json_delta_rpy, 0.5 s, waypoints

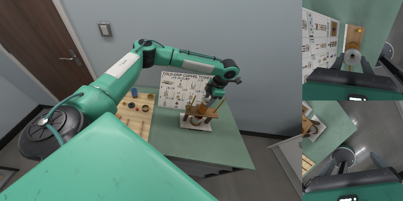R 487 -313 1148, 0 0 -100, 0 -100 0, 110. L 639 34 1009, -1 0 -100, -87 -50 1, 54. Base. Head 38 49. Camera 117 47 1474, 51 41 -76, 62 -78 0

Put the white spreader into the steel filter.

{"right": {"position": {"x": 0.1, "y": -0.1, "z": -0.1}, "rotation": {"roll": -0.1, "pitch": -0.1, "yaw": 0.0}}, "left": {"position": {"x": 0.8, "y": -0.1, "z": -12.9}, "rotation": {"roll": -0.9, "pitch": -0.1, "yaw": 0.4}, "grip": 0.44}, "base": {"forward": 0.2, "left": -0.2, "turn_left": 0.0}}
